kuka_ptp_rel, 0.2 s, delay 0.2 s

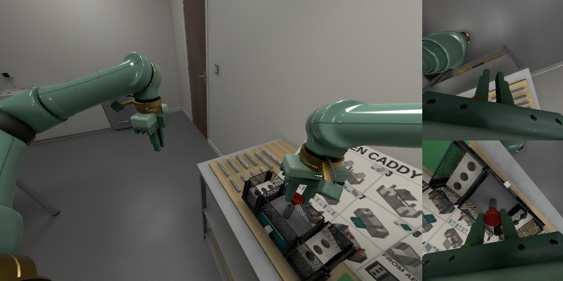R joints 128 22 -115 105 140 -86 83, 448 -80 197, -1 -1 -100, -24 97 0, 28. L joints 113 66 -86 111 150 -132 16, 432 333 253, 0 0 -100, 98 18 0, 13. Torso joints 305. Base. Camera 161 36 520, 76 33 -56, 39 -92 0

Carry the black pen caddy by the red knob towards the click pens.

R: PTP_REL {A1 2.00, A2 3.30, A3 0.27, A4 1.89, A5 2.05, A6 -2.56, A7 -2.00}
R: GRIP(0.5)
L: PTP_REL {A1 -0.09, A2 0.06, A3 0.04, A4 -0.08, A5 -0.07, A6 0.03, A7 -0.16}
